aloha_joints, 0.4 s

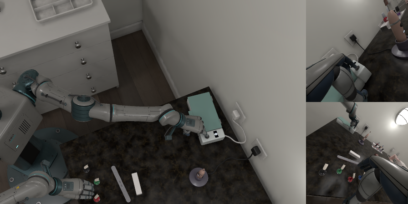R joints 156 51 45 127 89 57 -156, 458 -90 134, 0 0 -100, 88 47 0, 93, tips 15 -10 122, 21 103 119, 4 105 123, -13 105 119, -28 102 98. L joints 107 -9 -54 45 -119 34 152, 807 350 64, 25 8 -97, -92 -30 -26, 43, tips 15 -5 121, 16 -90 122, 7 -36 86, -8 -31 78, -18 -32 70. Torso joints 605. Camera 817 -178 1571, -16 36 -92, 90 43 1
[1.865, -0.164, -0.940, 0.794, -2.077, 0.593, 2.660, 0.46, 0.015, -0.005, 0.121, 0.016, -0.090, 0.122, 0.007, -0.036, 0.086, -0.008, -0.031, 0.078, -0.018, -0.032, 0.070, 2.726, 0.891, 0.779, 2.223, 1.551, 0.986, -2.722, 1.00, 0.015, -0.010, 0.122, 0.021, 0.103, 0.119, 0.004, 0.105, 0.123, -0.013, 0.105, 0.119, -0.028, 0.102, 0.098, 0.605]

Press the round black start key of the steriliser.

[1.850, -0.163, -0.935, 0.789, -2.065, 0.578, 2.659, 0.46, 0.015, -0.005, 0.121, 0.015, -0.090, 0.122, 0.007, -0.036, 0.086, -0.008, -0.031, 0.077, -0.018, -0.033, 0.071, 2.725, 0.890, 0.779, 2.223, 1.551, 0.986, -2.722, 1.00, 0.015, -0.010, 0.122, 0.021, 0.103, 0.119, 0.004, 0.105, 0.123, -0.013, 0.105, 0.119, -0.028, 0.101, 0.098, 0.605]
